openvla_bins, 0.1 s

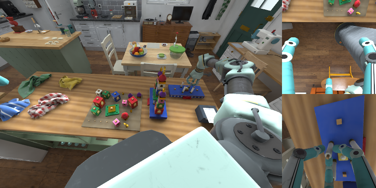R 451 -99 837, 9 54 83, -68 64 -35, 21, tips 0 -19 146, 16 9 147, -16 9 147. L -385 -2 182, 0 65 76, 90 -33 28, 142, tips 0 82 147, 71 -41 147, -71 -41 147. Base. Head -26 49. Camera 670, 0 -65 -76

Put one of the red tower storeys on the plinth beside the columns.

128 128 128 128 128 128 44 128 128 128 128 128 128 128 128 128 128 128 128 128 128 128 255 128 128 128 128 128 128 128 128 128 128 128 128 128 128
